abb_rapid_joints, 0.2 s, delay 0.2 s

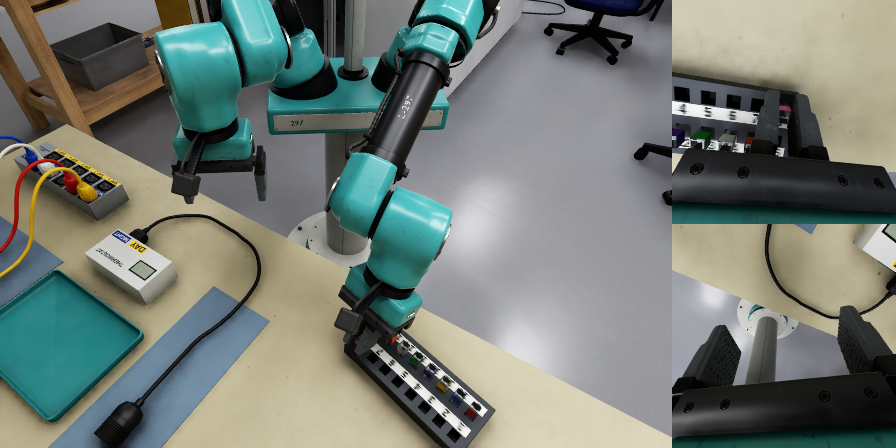R joints -7 33 99 -25 54 23, 636 -256 993, 0 0 -100, 0 -100 0, 94. L joints -21 68 60 -10 37 -25, 816 -69 858, 27 -32 -91, -77 -64 0, 12. Camera 1111 -129 1412, -68 5 -73, 7 100 1
T_ROB_R: MoveAbsJ [-7.4,32.9,98.7,-24.9,53.8,23.2], vmax, fine, tool0;
T_ROB_R: g_MoveTo 94.0;
T_ROB_L: MoveAbsJ [-21.0,68.4,60.2,-9.8,37.4,-24.9], vmax, fine, tool0;
T_ROB_L: g_MoveTo 12.4;

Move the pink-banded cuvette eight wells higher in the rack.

T_ROB_L: MoveAbsJ [-21.0,68.0,59.8,-9.2,38.4,-25.2], vmax, fine, tool0;
T_ROB_L: g_MoveTo 0.0;
